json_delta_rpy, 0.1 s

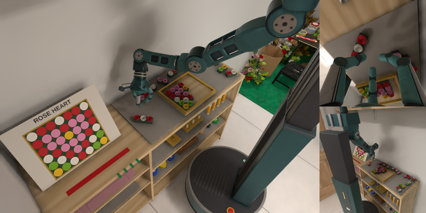R 564 110 871, 0 0 -100, 28 -96 0, 36, tips 0 -27 153, 23 13 152, -22 13 152. Base. Camera 129 765 1731, 29 -58 -76, -89 -45 0

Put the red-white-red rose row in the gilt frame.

{"arm": {"position": {"x": 0.7, "y": 6.4, "z": -1.5}, "rotation": {"roll": -0.2, "pitch": 0.3, "yaw": -8.5}}}
